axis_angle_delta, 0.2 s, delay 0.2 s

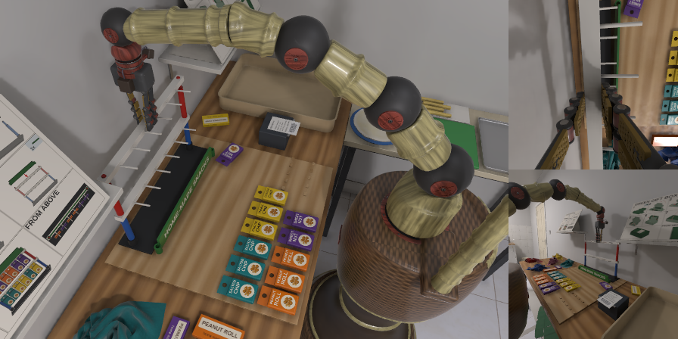R 818 -6 1125, -1 0 -100, -100 2 1, 23. Base. Camera 321 667 1832, 16 -63 -76, -96 -28 2

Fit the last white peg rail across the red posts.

position: 0.0 0.1 -1.8; gripper: 0.0
base: 0.0 0.0 0.0
